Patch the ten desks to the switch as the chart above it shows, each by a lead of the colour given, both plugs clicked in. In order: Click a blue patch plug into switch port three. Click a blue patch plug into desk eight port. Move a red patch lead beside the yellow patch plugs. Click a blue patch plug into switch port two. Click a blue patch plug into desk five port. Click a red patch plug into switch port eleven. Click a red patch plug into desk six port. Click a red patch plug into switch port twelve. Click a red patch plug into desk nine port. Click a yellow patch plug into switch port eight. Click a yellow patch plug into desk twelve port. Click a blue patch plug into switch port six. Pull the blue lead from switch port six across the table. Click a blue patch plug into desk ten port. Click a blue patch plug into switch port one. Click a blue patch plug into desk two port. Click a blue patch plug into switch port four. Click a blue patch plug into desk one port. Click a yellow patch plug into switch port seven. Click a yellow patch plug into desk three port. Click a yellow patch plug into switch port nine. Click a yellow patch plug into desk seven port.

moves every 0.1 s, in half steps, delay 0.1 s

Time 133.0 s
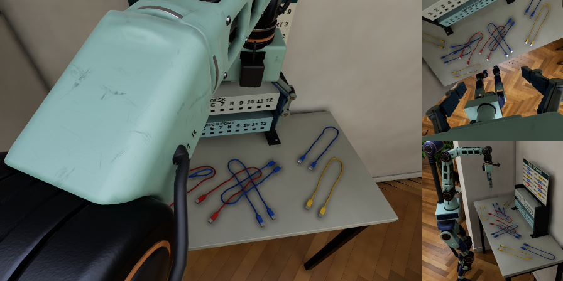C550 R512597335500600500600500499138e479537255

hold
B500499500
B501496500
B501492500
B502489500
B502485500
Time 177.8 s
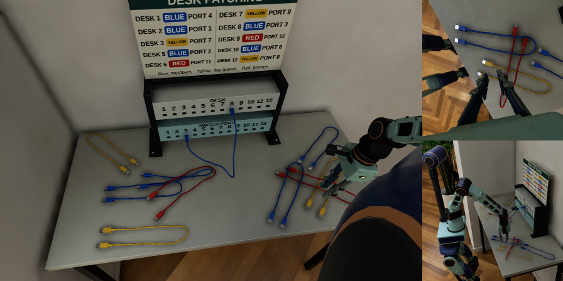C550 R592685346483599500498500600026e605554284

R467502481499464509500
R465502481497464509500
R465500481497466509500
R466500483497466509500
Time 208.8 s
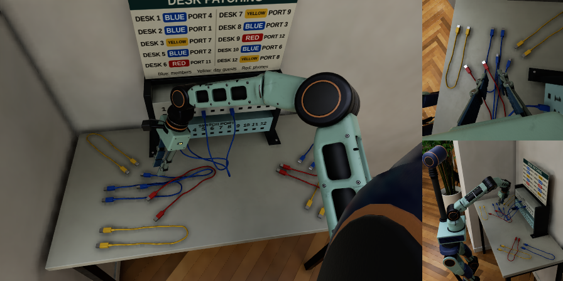C550 R456681362464591479446498584027e548583334

R476526476496464501500
R476528478499466498500
R479530479503468497500
R483532484505474496500
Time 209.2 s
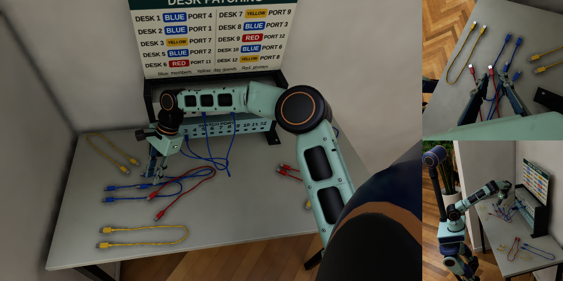C550 R451686357471590468425500566027e540593336

R489534491503484497500
R494528494501492498500
R498514499
hold
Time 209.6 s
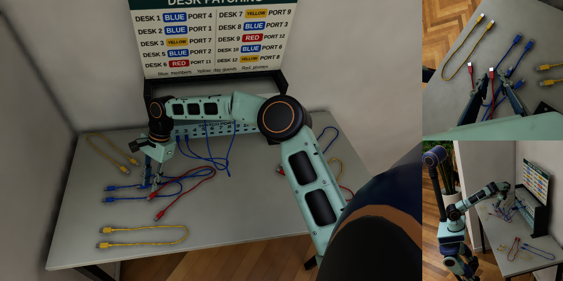C550 R449693355477591466418500557027e536597337

hold
R505522496500512500500
R508542493500524500500
R508548493501524502500e523504508
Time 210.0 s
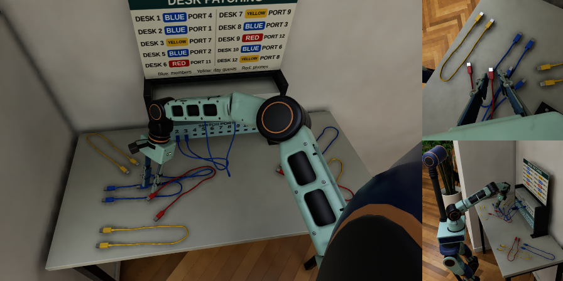C550 R449696355475591468422501562027e537597337

R505542496501518502500e517510507
R503534497500510500500
R500520500
R500510500
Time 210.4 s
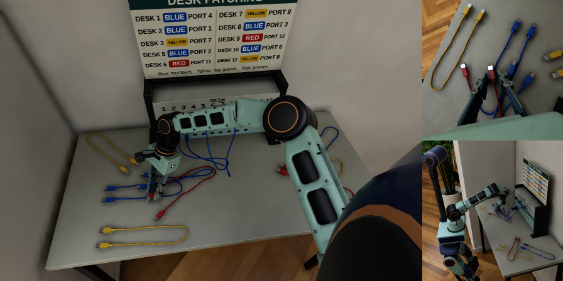C550 R450704354471591471429500571027e539598338

R500510500500500500473
hold
hold
R497510503
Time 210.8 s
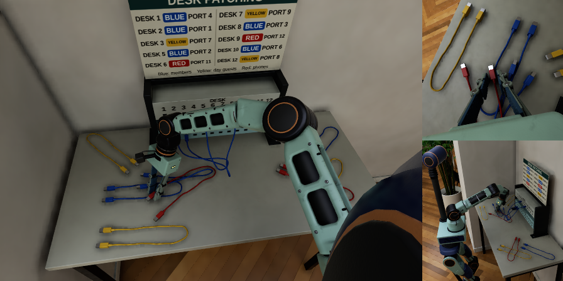C550 R451704353471591471429501571020e539599338

hold
hold
hold
hold
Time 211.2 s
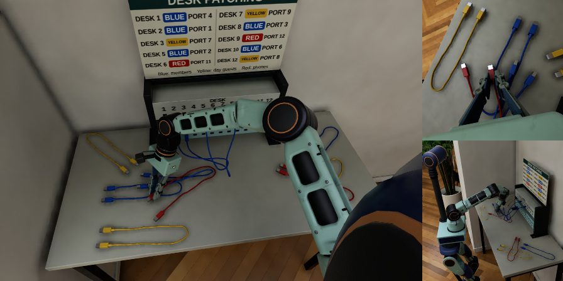C550 R451704353471591470429501571013e539599338

R499482502502502501500
R504452501502508501500
R520426492500520500500
R540418486500530500500
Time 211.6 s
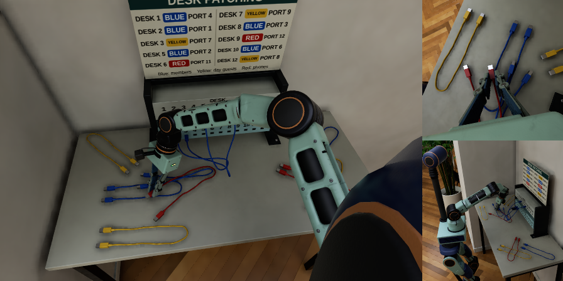C550 R451698353470591473433500574013e541594337

R552426480498536501500
R560434477498538501500
R563440474498536499500
R567444473498536499500
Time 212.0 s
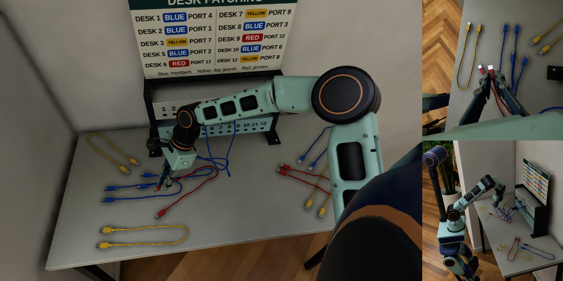C550 R465680348462591484459499591013e557569324

R569446473498536499500
R569448473498536501500
R570448476498538501500
R571448480498538499500
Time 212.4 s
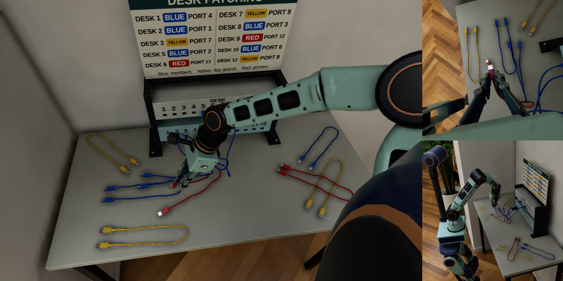C550 R479670343459591494484499599013e565556311

R573454486498536499500
R576458495498536499500
R580466507498536499500
R581472517498538501500
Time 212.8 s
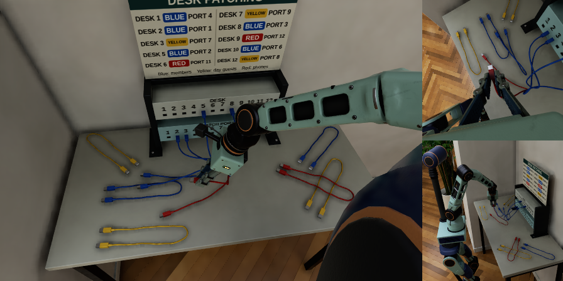C550 R498659342460591507517500599013e572542284

R578482530500538500500
R576492542499536498500
R568502550499536498500
R562508558500538500500
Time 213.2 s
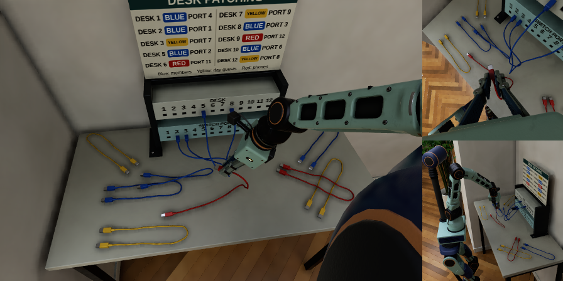C550 R514657350463591518544500590013e571539276

R557514562500538500500
R552518566502538499500
R548524569502538499500
R545526570501538498500
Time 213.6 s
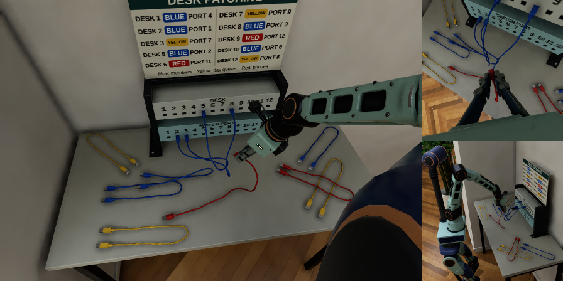C550 R526661365469591528568501573013e573541283

R542526569501538498500
R542526569502540499500
R543528573502540499500
R543528573502538499500
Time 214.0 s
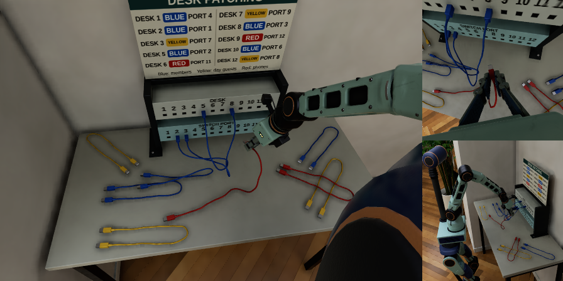C550 R534666378478591534585501553013e572544290

R538530570502538499500
R536536570502538499500
R529542568502536499500
R521548562502532499500
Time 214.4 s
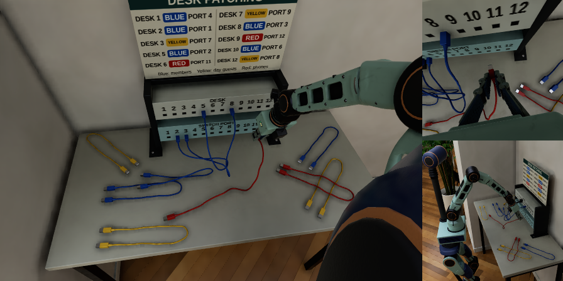C550 R543674394488591539596501527013e566549302

R511548549501522498500
R502540535501510498500
R499524523
R496512516
